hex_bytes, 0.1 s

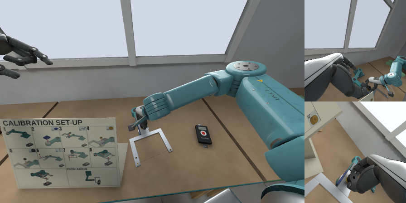R -46 403 308, 0 100 -1, -42 1 91, 25, tips 15 27 125, 25 67 126, 7 67 125. L -306 97 253, 80 58 -14, -17 0 -98, 43, tips 15 -7 124, 15 -87 126, 6 -43 74. Base. Head -20 40. Camera 549, 0 64 76, 100 0 0

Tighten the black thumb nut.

7F67F18008077F4935E5F8008008008008008008008008008008008008008008008E4800800800800800800800800800800800800800800
